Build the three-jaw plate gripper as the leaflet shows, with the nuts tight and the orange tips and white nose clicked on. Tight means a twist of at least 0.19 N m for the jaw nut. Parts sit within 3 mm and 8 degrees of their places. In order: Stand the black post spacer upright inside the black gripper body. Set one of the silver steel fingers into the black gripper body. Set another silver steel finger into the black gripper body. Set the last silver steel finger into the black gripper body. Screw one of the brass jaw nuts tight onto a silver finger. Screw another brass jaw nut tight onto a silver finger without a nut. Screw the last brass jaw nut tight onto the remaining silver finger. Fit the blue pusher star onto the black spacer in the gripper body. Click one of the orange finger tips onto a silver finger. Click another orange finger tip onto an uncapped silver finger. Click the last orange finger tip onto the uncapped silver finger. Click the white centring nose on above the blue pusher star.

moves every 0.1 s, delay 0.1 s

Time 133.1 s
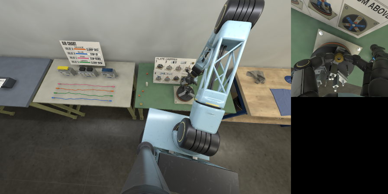C568 R612738381500600500596500528022t500475658i530600674m500520660r470611668e589559355

R500499500i500501500
Ri500499500m500495498
Ri500498501r500499500
hold
Ri500499501r500499500
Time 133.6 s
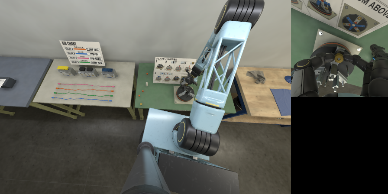C568 R612739381500600500596500528022t500475658i530599674m500520659r470609669e589559355

Ri500499501r500495503
R500499499500502500500i500500501r500493504
R500499499500509500500i500502499m500496498r500495503
R500500500500515500500i500503498
R500500500500519500500i500501499m500495498r500497501
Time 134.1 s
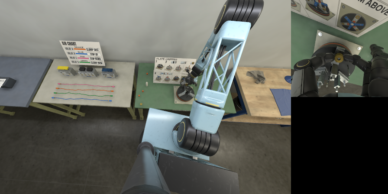C568 R612738381500600500598500520022t500475658i530599675m500520660r470604672e588559355

R500500500500519500500i500499500m500496498r500498501
R500500500500515500500t500501500i500499501m500499500r500501500
R500500499500510499500t500499500m500501500r500502499
R500500499500505499500
R500501501t500499500m500501500
